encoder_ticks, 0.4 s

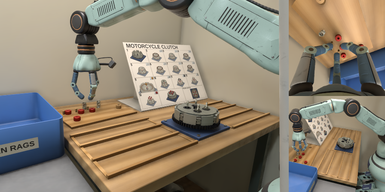R joints -29 43 55 -6 74 -98, 544 309 70, -1 -1 -100, -63 78 0, 25, tips 0 -20 146, 18 10 146, -18 10 147. Torso joints 166. Base. Camera -197 486 258, 85 -47 -24, -48 -88 4
1713,2537,2670,1984,2886,930,25,0,-20,146,18,10,146,-18,10,147,166,0,0,2048

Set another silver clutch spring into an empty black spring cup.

1718,2615,2531,1989,2939,852,25,0,-20,146,18,10,146,-18,10,147,166,0,0,2048
